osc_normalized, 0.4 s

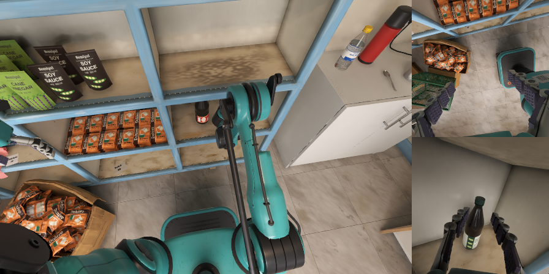R 744 -290 760, 83 -51 -21, -53 -85 0, 54. L 353 450 994, 0 0 -100, 0 -100 0, 116. Camera 41 -10 1510, 50 -8 -86, -16 -99 0

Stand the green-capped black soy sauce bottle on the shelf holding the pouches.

[0.148, -0.115, -0.036, -0.049, -0.077, 0.141, 0.06, 0.000, 0.000, 0.000, 0.000, 0.000, 0.000, -1.00]
